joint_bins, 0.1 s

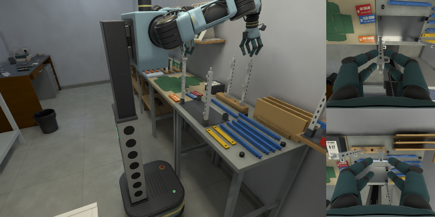R joints 111 13 -113 59 -70 78 -49, 621 -98 1157, 18 0 -98, 0 -100 0, 32, tips 18 -24 131, 19 24 131, -19 24 131, -19 -24 131. L joints 111 52 -97 130 -74 89 -12, 349 144 1147, 1 0 -100, 0 -100 0, 12, tips 19 16 129, 19 -12 126, -19 -15 131, -19 15 131. Torso joints 811. Base. Camera -193 -855 1350, 31 83 -47, 93 -36 -3

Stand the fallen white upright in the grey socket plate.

128 128 128 128 128 128 128 73 128 128 128 128 128 128 128 128 128 128 128 128 126 128 127 128 126 127 128 0 128 117 121 128 142 116 128 141 115 128 115 115 128 128 128 128
